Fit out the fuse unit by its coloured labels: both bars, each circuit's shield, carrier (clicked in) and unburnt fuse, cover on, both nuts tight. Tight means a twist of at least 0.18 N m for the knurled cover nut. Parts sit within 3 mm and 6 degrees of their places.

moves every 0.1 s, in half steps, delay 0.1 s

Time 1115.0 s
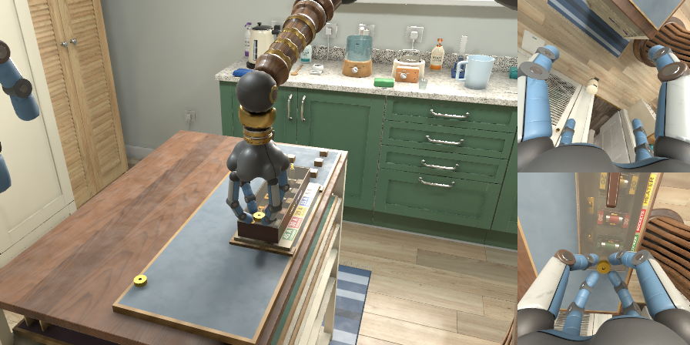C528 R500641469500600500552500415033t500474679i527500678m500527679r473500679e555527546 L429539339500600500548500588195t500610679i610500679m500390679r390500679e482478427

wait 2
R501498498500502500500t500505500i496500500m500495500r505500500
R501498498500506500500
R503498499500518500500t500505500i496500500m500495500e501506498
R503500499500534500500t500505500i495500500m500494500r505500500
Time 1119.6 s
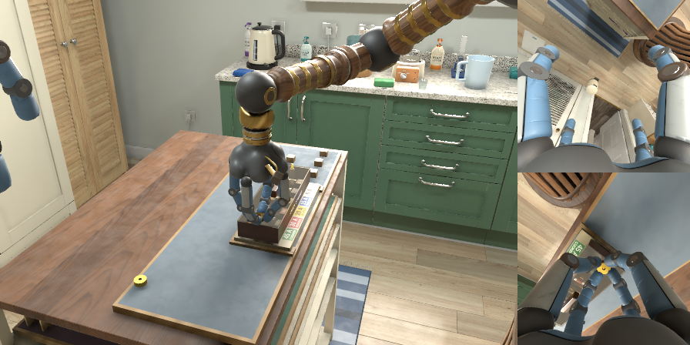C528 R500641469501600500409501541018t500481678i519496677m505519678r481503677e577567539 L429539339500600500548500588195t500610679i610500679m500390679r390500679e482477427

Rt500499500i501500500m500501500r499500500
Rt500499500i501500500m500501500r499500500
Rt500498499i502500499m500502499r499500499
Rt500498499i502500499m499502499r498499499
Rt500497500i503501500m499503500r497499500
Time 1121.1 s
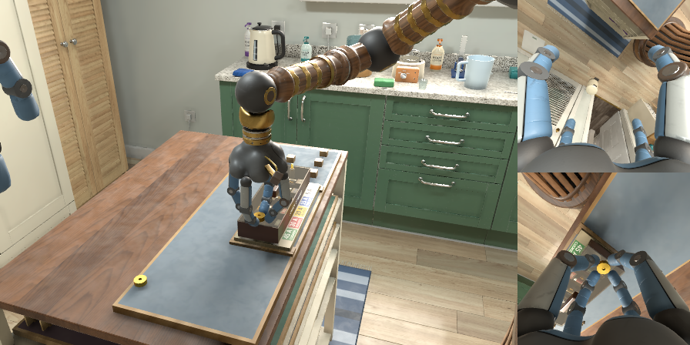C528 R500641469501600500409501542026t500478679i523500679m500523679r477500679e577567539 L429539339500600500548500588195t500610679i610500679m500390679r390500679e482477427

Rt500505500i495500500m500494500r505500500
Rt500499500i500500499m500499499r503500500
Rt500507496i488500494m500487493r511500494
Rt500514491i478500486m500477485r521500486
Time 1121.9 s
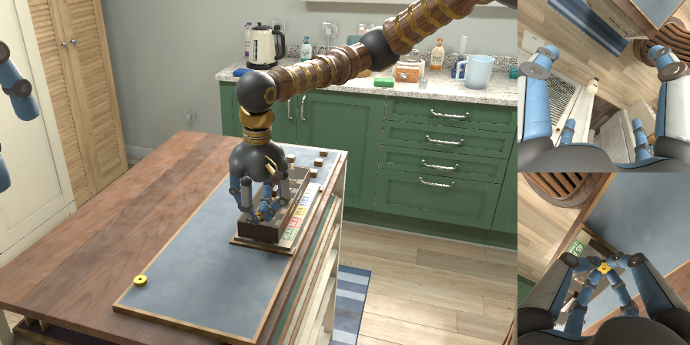C528 R500641469501600500410501543019t500481678i520500679m501519679r482500678e578567539 L429539339500600500548500588195t500610679i610500679m500390679r390500679e482477427

R503498499500536500500t500514492i478502487m498478487r520499488
R501498498t500516491i475504485m496475485r522496487e499502497
Rt500518490i472505483m494472483r524496485
Rt500519489i471505482m494471482r525495484
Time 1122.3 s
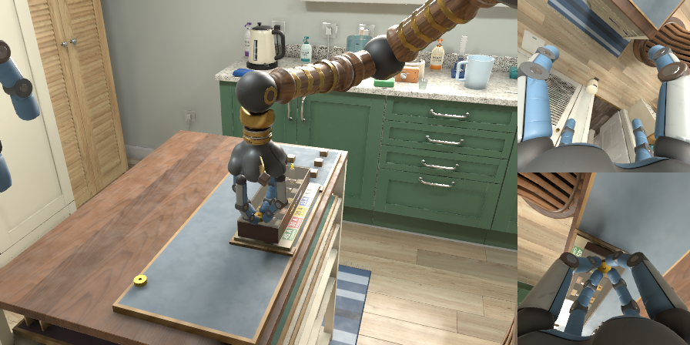C528 R501641469501600500422500562019t500481678i521497679m504519679r482503678e580571537 L429539339500600500548500588195t500610679i610500679m500390679r390500679e482477427

Ri471506482
Rr525495484
hold
hold
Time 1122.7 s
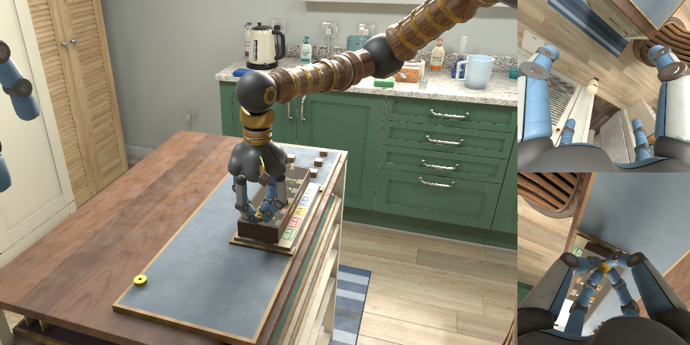C528 R501641469501600500421500562019t500481678i521498679m503519679r482502678e580570537 L429539339500600500548500588195t500610679i610500679m500390679r390500679e482477427

R501498498500530500500i471507482m493471482r525494484
R501498498500552500500
R503498499500538500500
R503498499502516501500t501519489i471508481m492471481r525493484
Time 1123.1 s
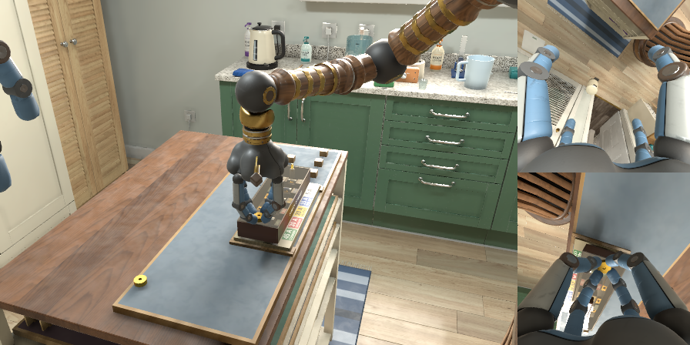C528 R500641469501600500434501575019t500481678i521498679m503519679r482502678e581574534 L429539339500600500548500588195t500610679i610500679m500390679r390500679e482477427

hold
hold
Rt501519489r525492484
hold
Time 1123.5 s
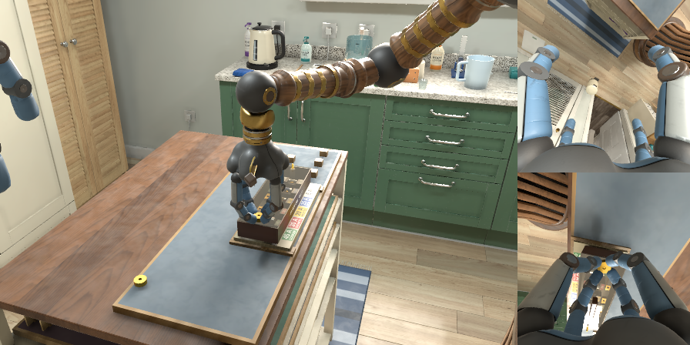C528 R500641469500600500439500579019t500481678i521498679m503519679r482502678e582575533 L429539338500600500548500588195t500610679i610500679m500390679r390500679e482477427

Rt501519489i471509481m491471481r525491484
hold
hold
R501498498500534500500e504516489
R503498499500560500500t501519489i471510481m491471481r525491484
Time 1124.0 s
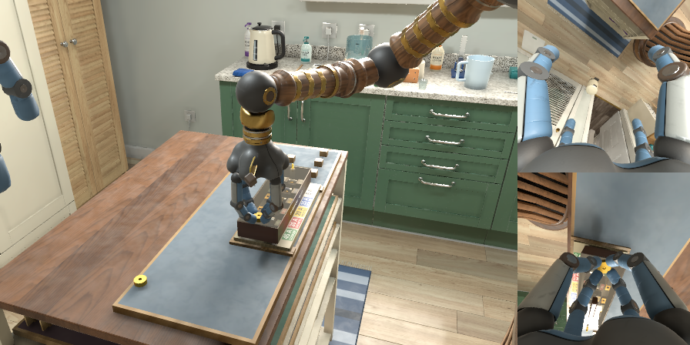C528 R500641469500600500439500579019t500481678i521498679m502519679r482501678e582575533 L429539338500600500548500588195t500610679i610500679m500390679r390500679e482477427

R503498499500544500500t501519489
R502498501500518500500t501519489m490471481r525490484
Rt501519489i471511481
Rt501519489
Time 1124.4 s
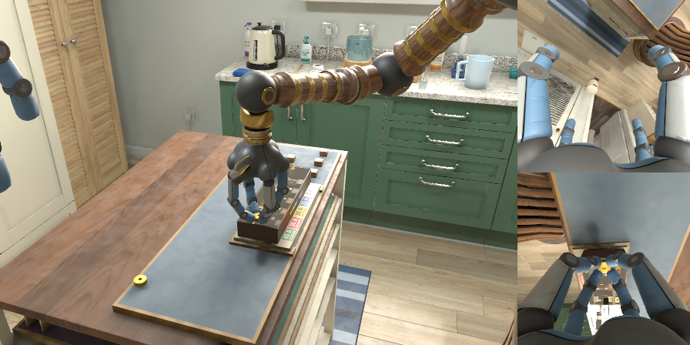C528 R501641469501600500462501593019t500481678i521498679m503519679r482501678e584580530 L429539338500600500548500588195t500610679i610500679m500390679r390500679e482478427

Rt502519489m489471481r525489484
Rt502519489i471512481
Rt502519489
R500498500t502519489
Rt502519489r525488484
Rt502519489m489471481
Rt502519489i471513481m488471481
Rt502519489
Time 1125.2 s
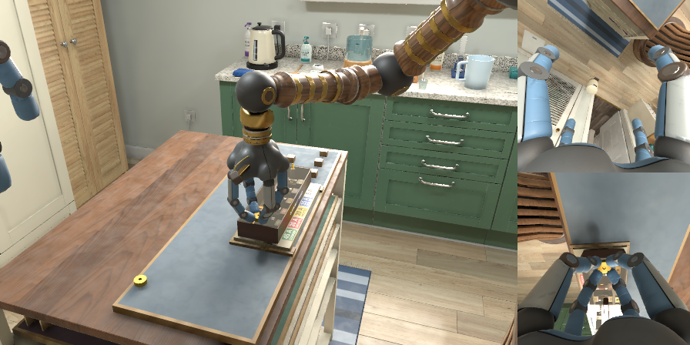C528 R500641469501600500462501592019t500481678i520498679m502519679r482501678e584580530 L429539338500600500548500588195t500610679i610500679m500390679r390500679e482478427

Rt502519488
Rt502519488
Rt502519488
Rt502519489i471513481r525488483
Rt502519489
Rt502519489m488471481
Rt502519489r525487483
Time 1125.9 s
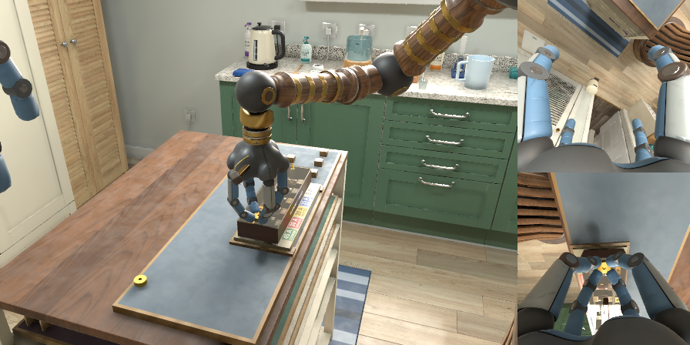C528 R500641469501600500462501592019t500481678i520499679m502519679r482501678e584580530 L429539338500600500548500588195t500610679i610500679m500390679r390500679e482478427

Rt501510495i485504492m496485492r513496493
Rt500501500i499500500m501500500r501500500
Rt500499500i501500500m500501500r499500500
Rt500499500i501501500m499502500r498499500
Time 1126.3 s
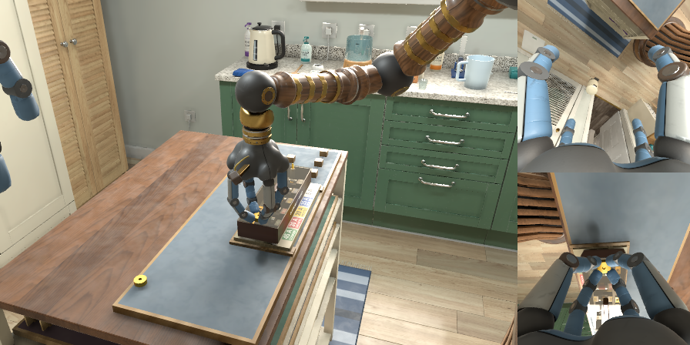C528 R500641469501600500462501593020t500480679i521498679m502520679r481501678e584580530 L429539338500600500548500588195t500610679i610500679m500390679r390500679e482478427

Rt500498499i502502499m499502499r498499499
Rt500498499i502502499m499503499r498499499
Rt500495499i506502500m499506500r494499500
R503498499t500494499i504501500r494499500
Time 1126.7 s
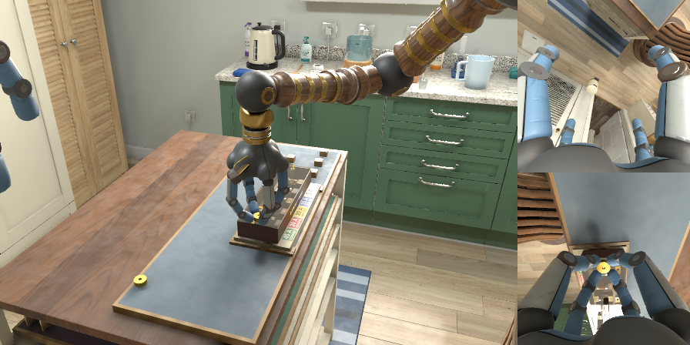C528 R500641469501600500463500593026t500477679i523499678m502522679r478501678e584580530 L429539339500600500548500588195t500610679i610500679m500390679r390500679e482478427

Rt500497500m499504500
Rm499501500
Rt500501501r499500501
Rm499500500
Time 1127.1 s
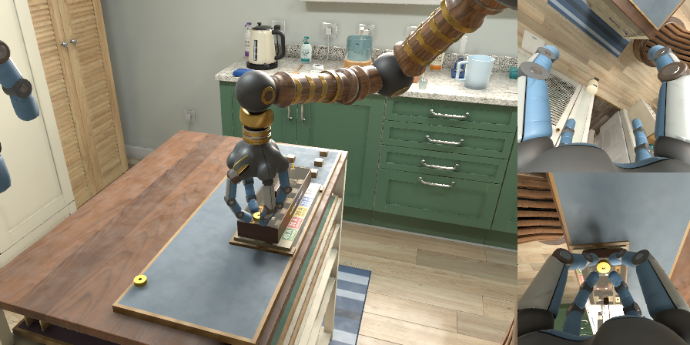C528 R500641469501600500464500593035t500473679i527500679m501527679r472500679e584580530 L429539338500600500548500588195t500610679i610500679m500390679r390500679e482478427

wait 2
R503486499502498501500
R499472497502492501500
R477464487500470500500e455466511
R451464472498446499500e422446508
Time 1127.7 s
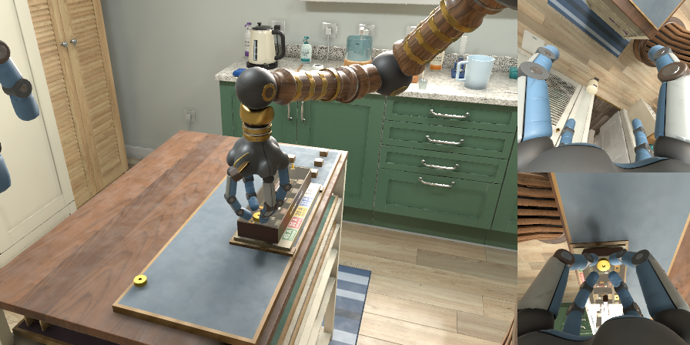C528 R500638469500600501461500592035t500473679i527500679m500527679r472500679e583579530 L429539339500600500548500588195t500610679i610500679m500390679r390500679e482478427

R425476458500428500500e397436495
R410492449499416502500e388436478
R404498443499412502500e389436465
R404498443499412502500e393438453
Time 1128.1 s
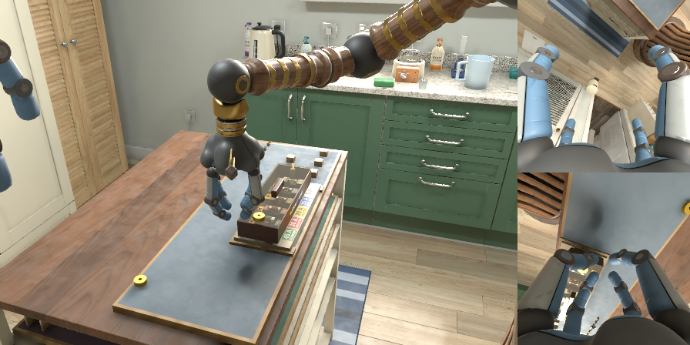C528 R485634461501600501421500562035t500473679i527500679m500527679r472500679e563566530 L429539339500600500548500588195t500610679i610500679m500390679r390500679e482478427

R405496444499412502500e401440444
R404498446499412502500e408444434
R406502447499414502500e416450425
R410510449497416501500e424450420
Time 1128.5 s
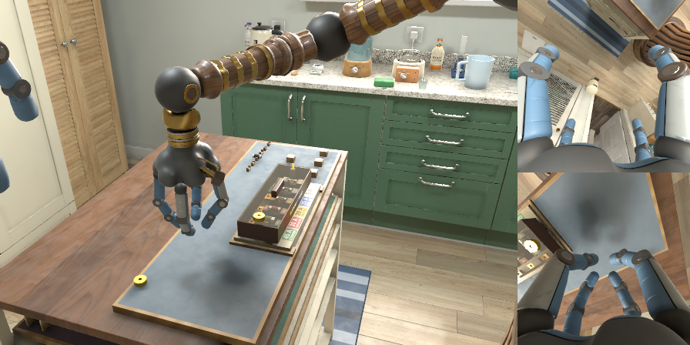C528 R463634449501600501400501500035t500473679i527500679m500527679r472500679e541553517 L429539338500600500548500588195t500610679i610500679m500390679r390500679e482477427

R415522454498418503500e434462414
R424536459498422503500e448478409
R444548468499432502500e466498414
R464552482500442504500e477508432
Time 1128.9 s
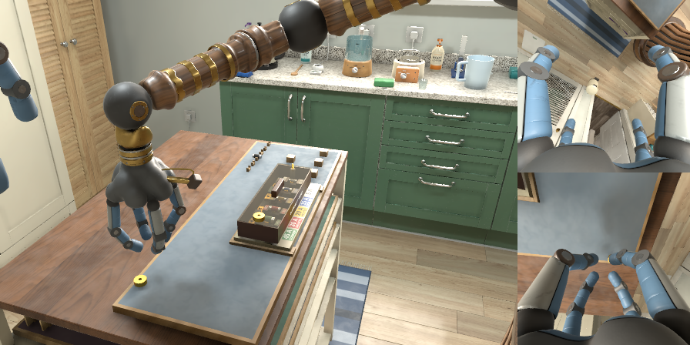C528 R444638438502600500419501442035t500473679i527500679m500527679r472500679e526544499 L429539338500600500548500588195t500610679i610500679m500390679r390500679e482477427

R483550493500456504500
R494540499499468502500
R501530503499478502500
R503520502501486503500
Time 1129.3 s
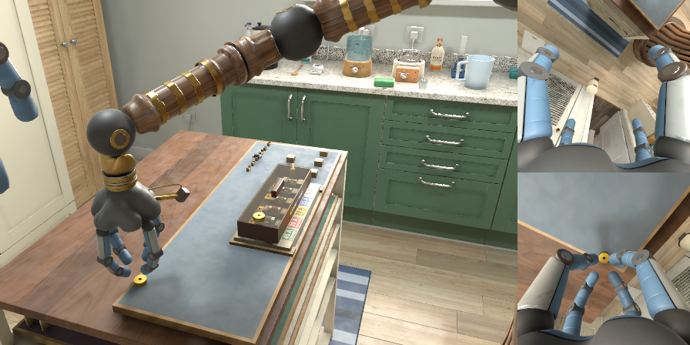C528 R438649435501600500444501417035t500473679i527500679m500527679r472500679e523546487 L429539338500600500548500588195t500610679i610500679m500390679r390500679e482477428

R503510502501492503500
R503504502499494502500
hold
R503500502500500500500
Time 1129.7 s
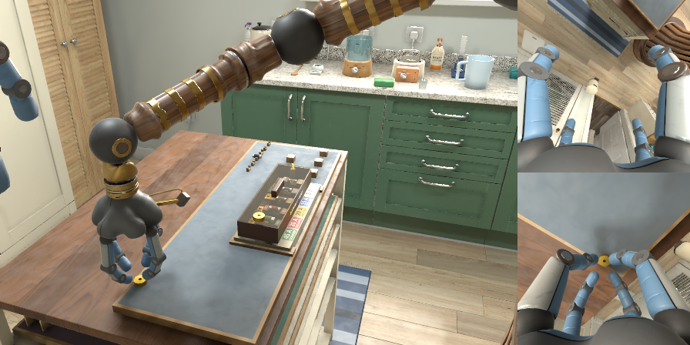C528 R438652435500600500452500412035t500473679i527500679m500527679r472500679e523548487 L429539338500600500548500588195t500610679i610500679m500390679r390500679e482477428

hold
hold
hold
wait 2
R506496501
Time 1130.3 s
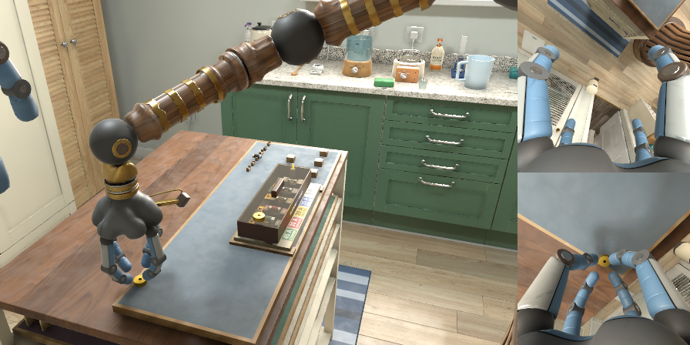C528 R438652435500600500451500413035t500473679i527500679m500527679r472500679e523548486 L429539338500600500548500588195t500610679i610500679m500390679r390500679e482477428

hold
hold
hold
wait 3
R507502499
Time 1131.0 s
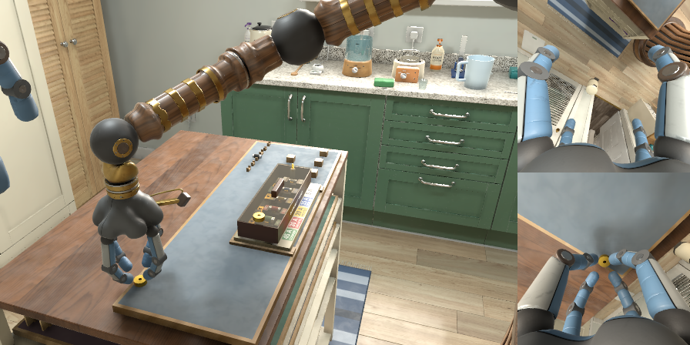C528 R438652435500600500451500413035t500473679i527500679m500527679r472500679e523548487 L429539338500600500548500588195t500610679i610500679m500390679r390500679e482477428

R509508500
R509516500
R506520501
R504520500
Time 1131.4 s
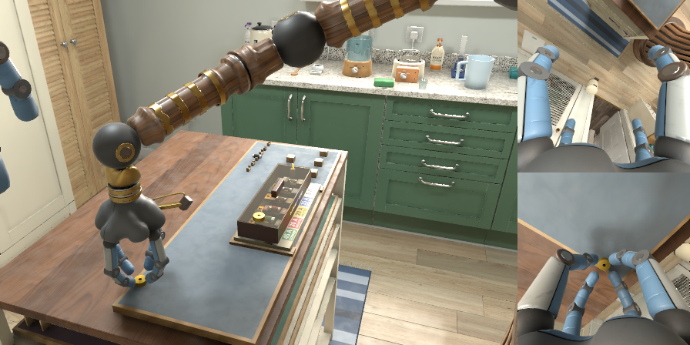C528 R439655435500600500451500413035t500473679i527500679m500527679r472500679e524549487 L429539338500600500548500588195t500610679i610500679m500390679r390500679e482477428

R503514499
R503506499
hold
hold
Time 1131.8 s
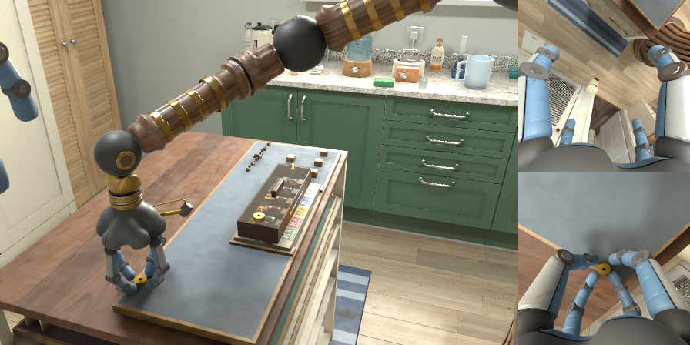C528 R439658435500600500451500413035t500473679i527500679m500527679r472500679e524551484 L429539338500600500548500588195t500610679i610500679m500390679r390500679e482477428

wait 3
Rt500505500i496500500m500495500r506500500
hold
Rt500505500i496500500
Rt500505500i495500500m500495500r501500499
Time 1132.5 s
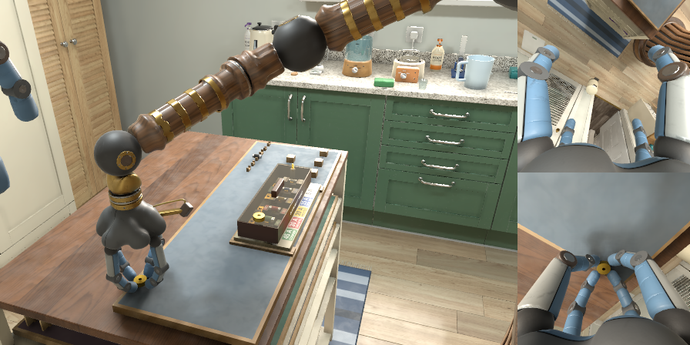C528 R439658435500600500451500413027t500477679i524500679m500523679r476500680e524551485 L429539338500600500548500588195t500610679i610500679m500390679r390500679e482477428

Rt500505500i495500500m500495500
Rt500505500i495500500m500495500
Rt500500499i495500500m500500499
Rt500504498i497500498m500495497r504500499
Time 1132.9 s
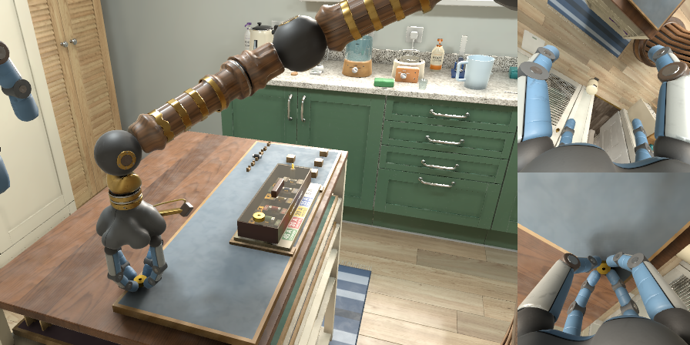C528 R439657435500600500451500413022t500480680i520500680m500521680r476500679e524551485 L429539338500600500548500588195t500610679i610500679m500390679r390500679e482477428

Rt500507496i493500495m501490494r508500496
R503498502i494500496m501490496
Rt500505498i495500498m501492497r505500498
Ri495500498r504500499
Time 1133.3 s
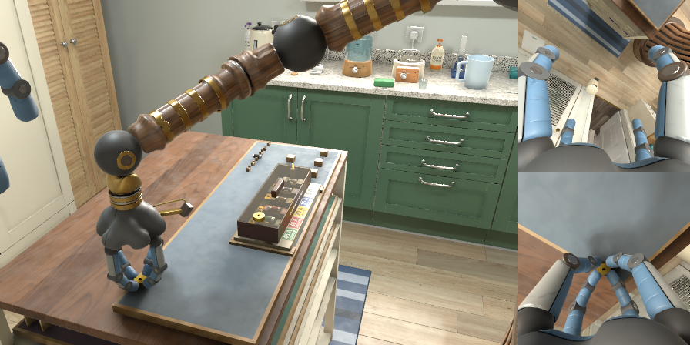C528 R439658435500600500451500413020t500481679i520500678m500521679r479500678e524551485 L429539338500600500548500588195t500610679i610500679m500390679r390500679e482477428

hold
Rt500505497
hold
R503492502500498500500
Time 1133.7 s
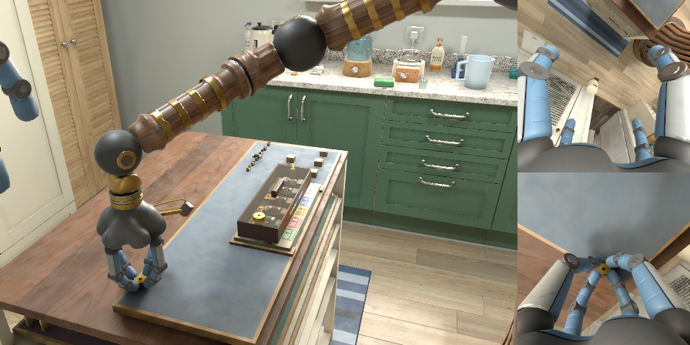C528 R439657435500600500451500413021t500481679i520500679m500521679r479500678e524551485 L429539338500600500548500588195t500610679i610500679m500390679r390500679e482477428

R504482500500496500500
R505462503500490500500
R510440510500480500500e494470531
R524426527500470500500e500462560
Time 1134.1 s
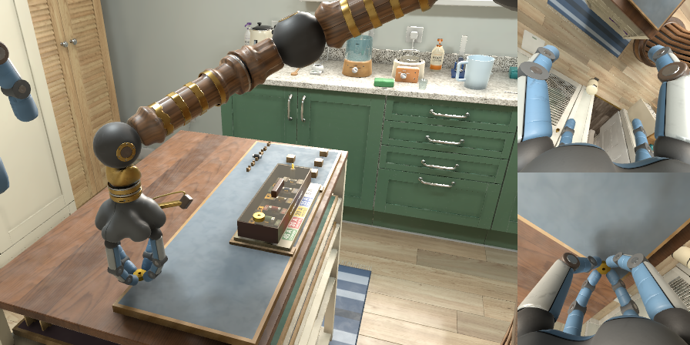C528 R440650436500600500459500409021t500481679i520500679m500521679r479500678e524547490 L429539338500600500548500588195t500610679i610500679m500390679r390500679e482477428

R543422550500462500500t500506497i494500496m501491495r505500497e518462590
R562432569500458500500i493500496m501490495r506500497e533474604
R574454585498456499500t500507497i492500496m501489495e546480609
R581476592499454497500m501490495r506500497e555484605
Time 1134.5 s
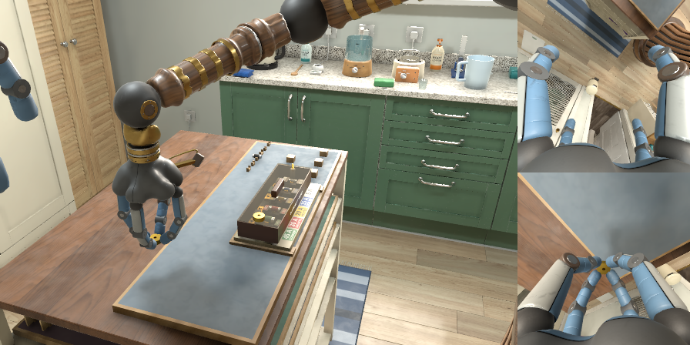C528 R451636449499600500488500401020t500481679i519500678m500520679r479500678e531540513 L429539338500600500548500588195t500610679i610500679m500390679r390500679e482477428

R582490595499454497500e560490596
R583496593499454497500e564490589
R582498595501454498500e569488585
R582500595501454498500e572484580
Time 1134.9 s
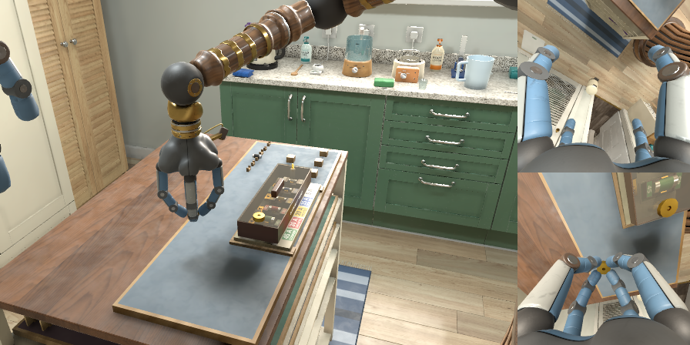C528 R466635467499600500518500402020t500481679i519500678m500520679r479500678e542538530 L429539338500600500548500588195t500610679i610500679m500390679r390500679e482477427

R582500595501454498500e573480574
R582498595499456497500e575474570
R583500593499456497500
R581500592501456498500
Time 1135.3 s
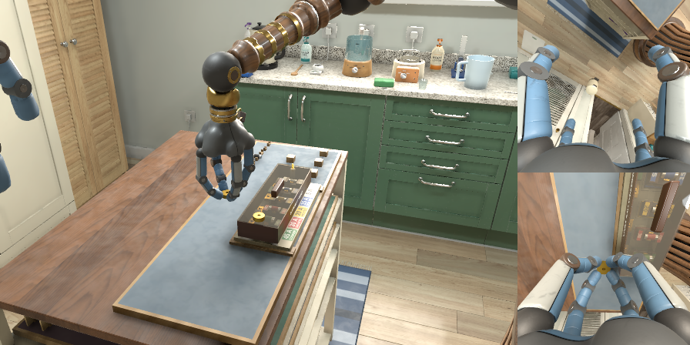C528 R484635487499600500550500414020t500481679i519500678m500520679r479500678e560533548 L429539338500600500548500588195t500610679i610500679m500390679r390500679e482477427

R581498592501456498500
R580498594501456498500e584464550
R581498592501454498500e583460545
R579498591501456498500e580460538
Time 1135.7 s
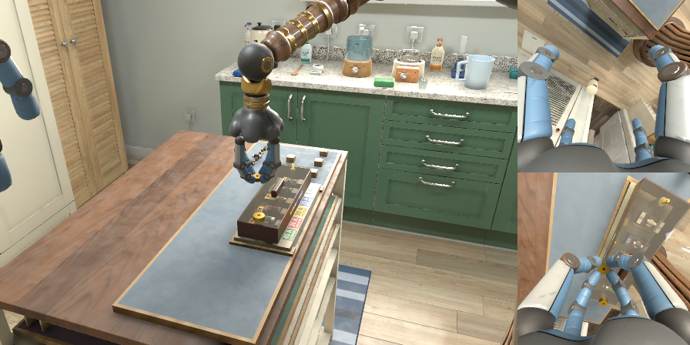C528 R501635508499600500576501435020t500481679i519500678m500520679r479500678e580527560 L429539339500600500548500588195t500610679i610500679m500390679r390500679e482477427

R577498587501458498500e576460532
R569498578501462498500
R556498564500468500500
R542498547500476500500
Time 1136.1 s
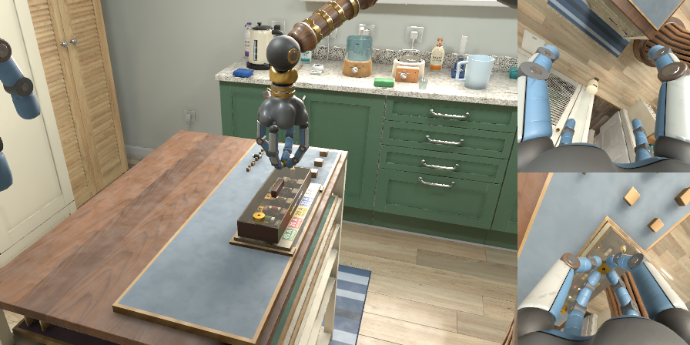C528 R517635526500600500592500461020t500481679i519500678m500520679r479500678e598518568 L429539339500600500548500588195t500610679i610500679m500390679r390500679e482477427

R531498534501482498500
R522500522501488498500
R514502512501494498500
R509502505501496498500
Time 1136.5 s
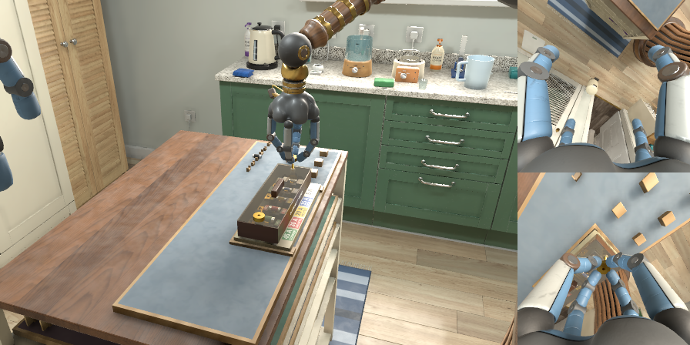C528 R523636533500600500596500473020t500481679i519500678m500520679r479500678e607514570 L429539339500600500548500588195t500610679i610500679m500390679r390500679e482478427

R503502502
R503500499500498500500
Ri493499497m502490495r507499497
hold
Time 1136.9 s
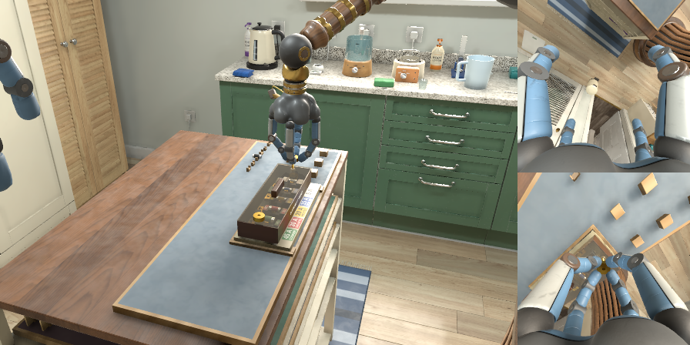C528 R524636534500600500597500475020t500481679i520500678m500520679r479500678e607514570 L429539339500600500548500588195t500610679i610500679m500390679r390500679e482478427

hold
hold
hold
Rt500506497i493501497m501491496r504499498
Rt500505497i495501497m501493496r503499498
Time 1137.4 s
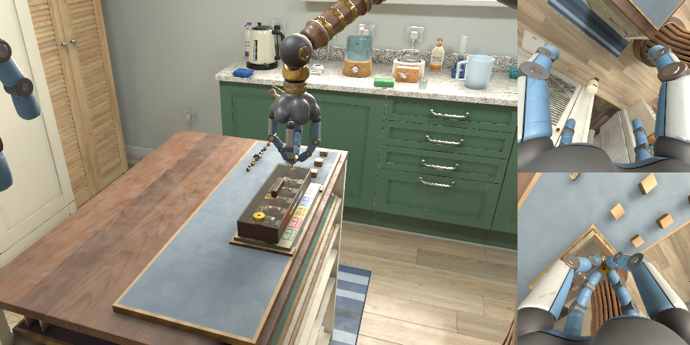C528 R524636534500600500597500475020t500481679i520499679m501520679r479500678e607514570 L429539339500600500548500588195t500610679i610500679m500390679r390500679e482478427

R498498495
R497498494
Rm501493497
hold
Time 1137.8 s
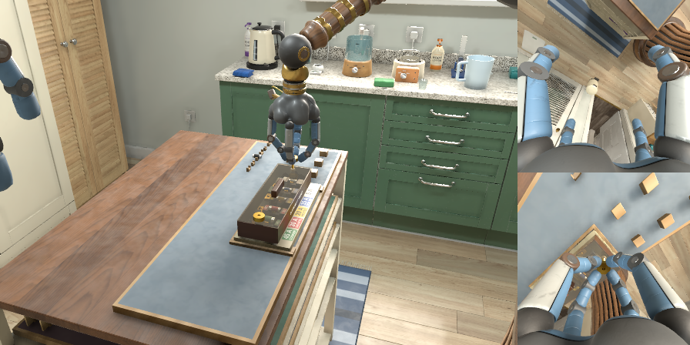C528 R523636534501600500597500475021t500480679i520500678m501521679r479500678e607514570 L429539339500600500548500588195t500610679i610500679m500390679r390500679e482478427

hold
hold
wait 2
R500502500
R501506503
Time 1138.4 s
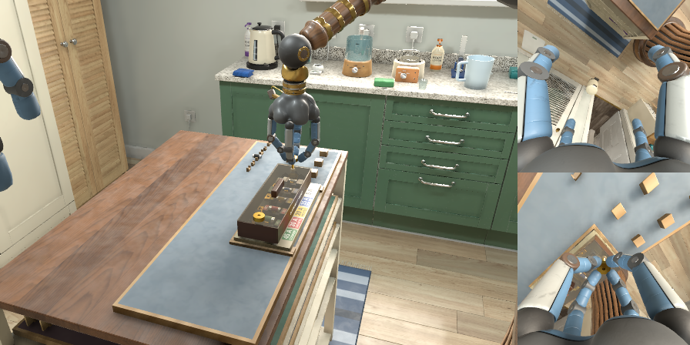C528 R523636534500600500597500475021t500481679i520500678m501521679r479500678e607515570 L429539339500600500548500588195t500610679i610500679m500390679r390500679e482478427

R502510501
R501510498
R501510498
R501508498
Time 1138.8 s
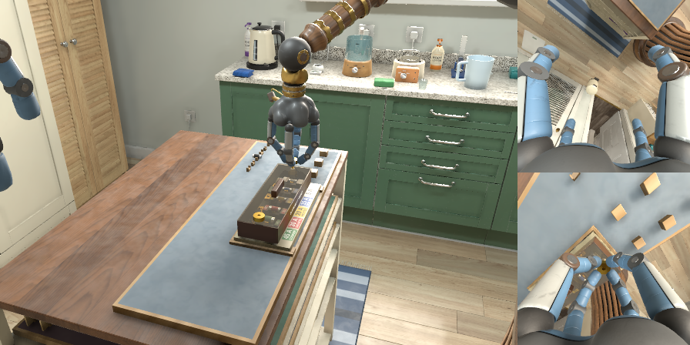C528 R523639534501600500597499475021t500481679i520500678m501521679r479500678e607516570 L429539339500600500548500588195t500610679i610500679m500390679r390500679e482478427

R502504497
hold
hold
hold
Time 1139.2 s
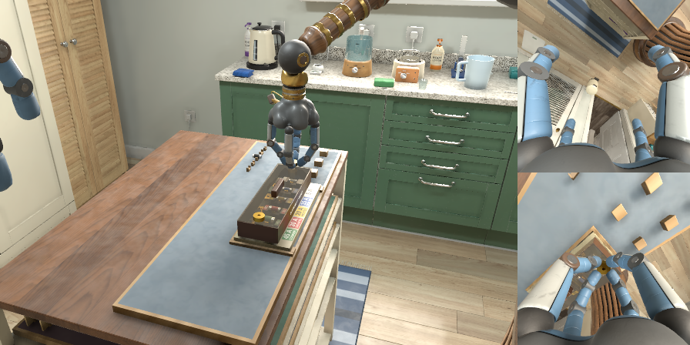C528 R523640534500600500597500475021t500480679i520500678m500521679r479500678e606517570 L429539339500600500548500588195t500610679i610500679m500390679r390500679e482478427

hold
Rt501506498m500492497r503500499
hold
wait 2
R501500498
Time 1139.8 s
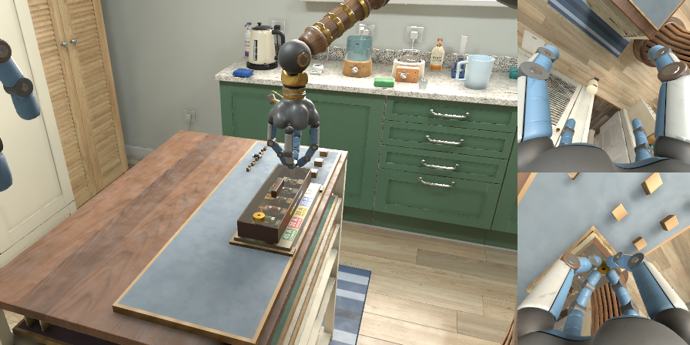C528 R523640534500600500597500475020t500480680i520500678m500521680r478500678e606517570 L429539339500600500548500588195t500610679i610500679m500390679r390500679e482477427

hold
R502500497
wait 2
R501500498500542500500t501507496i494499497m501491495r505500497e505516498
R502500497500584500500t501508496i493499497m501489495r507500497
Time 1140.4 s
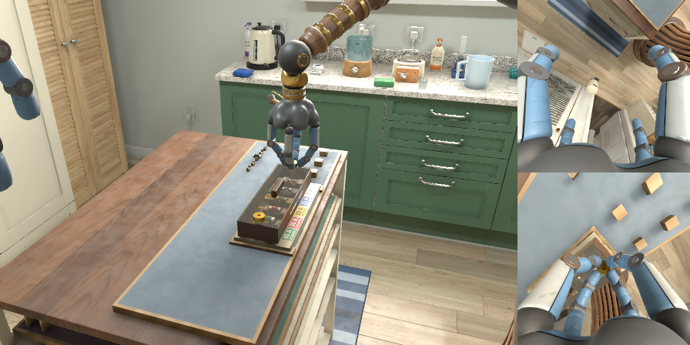C528 R523640534500600500597500475020t500480680i520500678m500520680r478500678e606517570 L429539339500600500548500588195t500610679i610500679m500390679r390500679e482477427

R502498497500600500500t501507496i493500497m501489494
R501498498502602501500t501507496r506499497e517542494
R501500498502602501500t501507496m500490495
R501498498500600500500
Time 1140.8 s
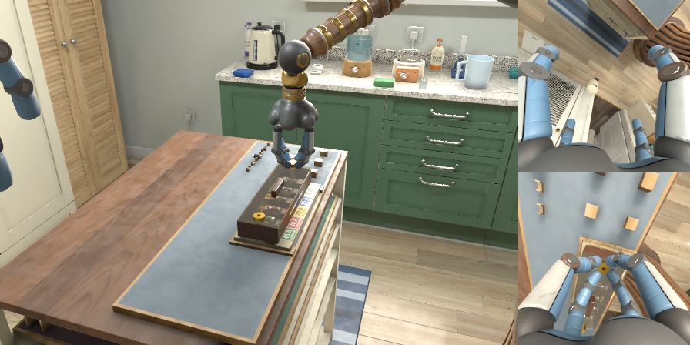C528 R523640534500600500559500419020t500481679i520499678m501520679r479501678e611525569 L429539339500600500548500588195t500610679i610500679m500390679r390500679e482477427

R501498498500600500500
R501500498500600500500e514546487
R501498498500600500500
R501498498503600499500
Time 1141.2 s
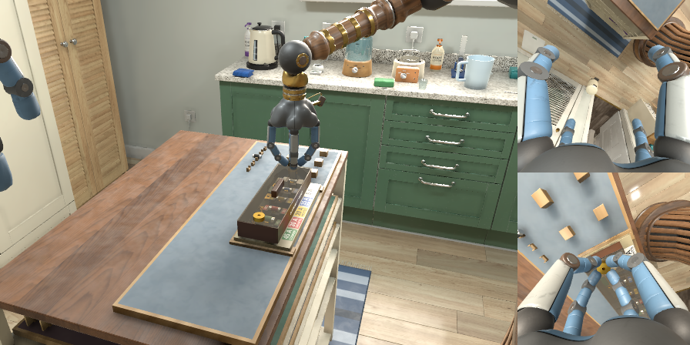C528 R523640534500600499487499401020t500481679i520499678m501520679r479500678e617535566 L429539339500600500548500588195t500610679i610500679m500390679r390500679e482478427

R499500497503602499500
R499500497500604500500
R501500498500606500500t501507496i492501496m499489494e515558474
R501500498502606501500
